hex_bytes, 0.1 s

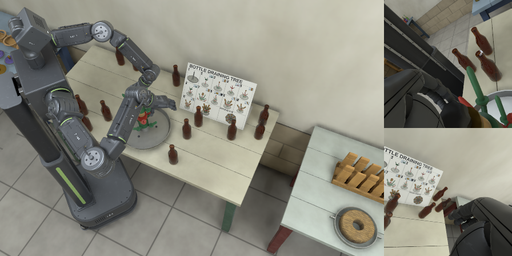R -147 1198 868, 0 100 0, 88 0 47, 81, tips 13 -10 103, 18 89 104, 3 90 105, -11 90 102, -24 88 86. L -310 1417 1116, -1 100 0, 98 1 20, 36, tips 13 -14 105, 20 -62 106, 5 -62 105, -9 -36 47, -18 -35 43. Base. Camera 1727, -1 84 54, 100 1 0

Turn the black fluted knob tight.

8008008008008008000008008008008008008008008008008008008008008008007FB8007FE7FF80259D8397FF81080080A7E28018007E3801800800800800800800800800800
